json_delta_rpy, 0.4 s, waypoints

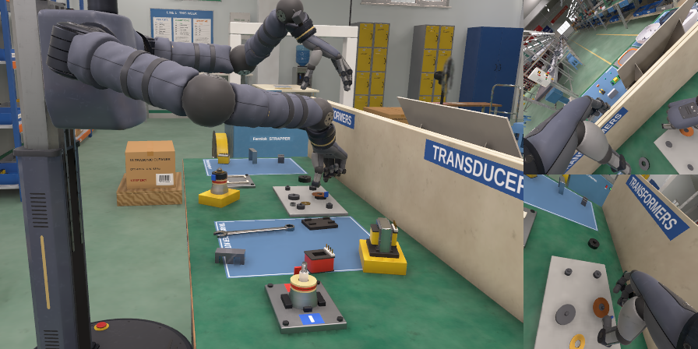R 605 -52 40, 0 0 -100, 43 90 0, 29, tips 17 17 107, 16 77 108, 6 43 74, -10 40 66, -21 39 59. L 617 89 284, 0 0 -100, -100 0 0, 96, tips 15 12 123, 21 -106 124, 4 -106 125, -13 -107 122, -28 -104 102. Base. Camera 464 -1218 358, -1 97 -24, 100 2 2

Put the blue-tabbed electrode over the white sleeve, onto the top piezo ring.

{"right": {"position": {"x": -2.4, "y": -1.1, "z": -28.6}, "thumb": {"thumb_x": -0.8, "thumb_y": -0.6, "thumb_z": 0.4}, "index": {"index_x": 0.2, "index_y": 0.4, "index_z": -0.1}, "middle": {"middle_x": 0.0, "middle_y": 0.0, "middle_z": 0.1}, "ring": {"ring_x": -0.1, "ring_y": 0.0, "ring_z": -0.3}, "little": {"little_x": 0.3, "little_y": 0.0, "little_z": 0.1}}, "base": {"forward": -0.1, "left": 0.0, "turn_left": 0.0}}
